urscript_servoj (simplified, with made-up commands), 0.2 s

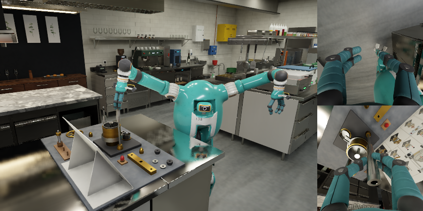R joints 132 92 -111 64 98 -106 2, 409 -605 300, 1 -20 -98, 98 -19 5, 11, tips 0 -13 145, 12 11 145, -12 17 146. L joints 128 99 -104 109 -65 96 -42, 364 385 217, -1 0 -100, 27 -96 0, 40, tips 0 29 145, 12 -28 146, -12 -28 146. Torso joints 485. Base. Camera 1555 -508 658, -95 11 -30, 11 99 0
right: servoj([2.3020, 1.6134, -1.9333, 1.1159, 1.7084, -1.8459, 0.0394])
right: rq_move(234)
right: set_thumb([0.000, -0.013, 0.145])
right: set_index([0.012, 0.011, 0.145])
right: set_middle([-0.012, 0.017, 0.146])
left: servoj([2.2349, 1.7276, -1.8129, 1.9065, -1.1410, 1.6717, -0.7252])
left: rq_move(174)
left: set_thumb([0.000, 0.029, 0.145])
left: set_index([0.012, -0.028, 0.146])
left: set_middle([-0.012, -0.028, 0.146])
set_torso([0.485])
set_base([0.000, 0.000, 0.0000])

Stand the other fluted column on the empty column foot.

right: servoj([2.2620, 1.6487, -1.9316, 1.1875, 1.7129, -1.7969, 0.0755])
right: rq_move(255)
right: set_thumb([0.000, 0.005, 0.137])
right: set_index([0.012, 0.001, 0.141])
right: set_middle([-0.012, -0.005, 0.137])
set_base([0.000, 0.000, 0.0001])
